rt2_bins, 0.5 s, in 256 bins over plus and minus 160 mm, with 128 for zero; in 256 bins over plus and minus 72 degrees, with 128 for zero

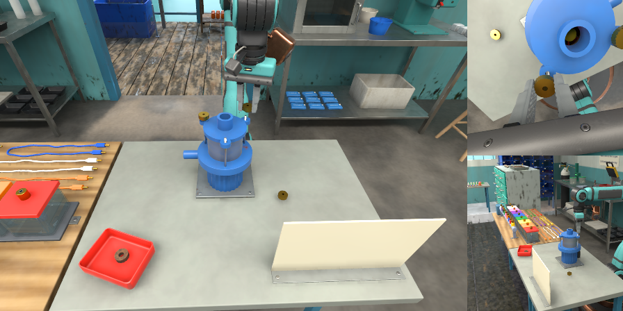R 358 6 244, 0 1 -100, -29 -96 0, 24. Camera 927 -60 582, -75 4 -66, 4 100 2

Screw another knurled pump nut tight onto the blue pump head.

0 128 128 127 128 128 129 220
